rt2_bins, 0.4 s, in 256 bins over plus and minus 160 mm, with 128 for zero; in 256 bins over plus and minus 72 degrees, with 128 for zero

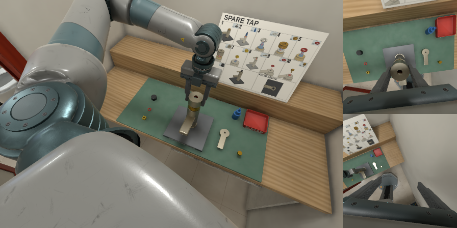R 463 -182 776, 4 -13 -99, -22 -97 12, 128. L 472 269 210, 0 0 -100, 33 -94 0, 59. Base. Head 44 56. Camera 106 51 717, 40 39 -83, 70 -72 0

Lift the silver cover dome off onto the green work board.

0 128 127 128 128 128 128 0 140 161 165 128 128 128 158 128 128 128 128 128
